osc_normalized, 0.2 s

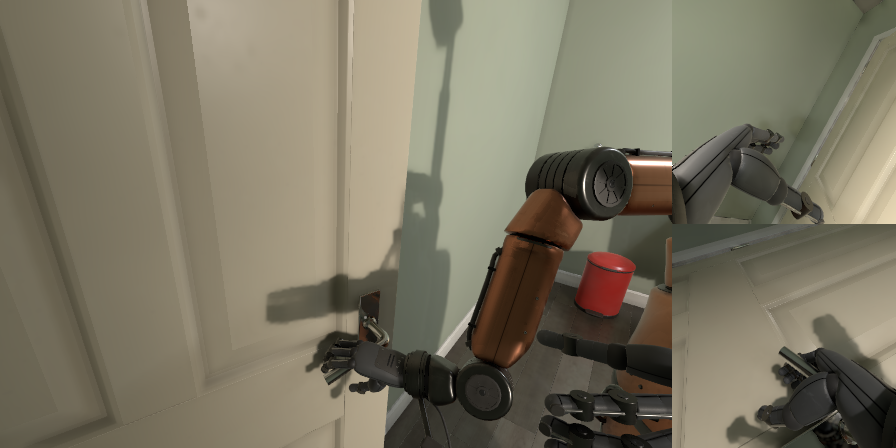R 665 -106 963, 50 -47 -72, 74 -19 64, 44, tips 13 12 105, 18 70 105, 3 67 105, -10 68 102. L 544 147 1218, 85 -52 -10, -53 -83 -18, 81, tips 13 10 103, 18 -89 104, 3 -89 105, -11 -90 102. Camera 716 322 1404, -8 -92 -38, -100 9 1

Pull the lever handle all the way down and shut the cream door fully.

[-0.053, -0.030, -0.061, -0.089, 0.188, 0.000, -0.06, 0.000, 0.000, 0.000, 0.000, -0.006, 0.005, 0.000, 0.000, 0.000, 0.000, 0.000, 0.000, 0.000, 0.000, 0.000, 0.000, 0.000, 0.000, -1.00, 0.000, 0.000, 0.000, 0.000, 0.000, 0.000, 0.000, 0.000, 0.000, 0.000, 0.000, 0.000]
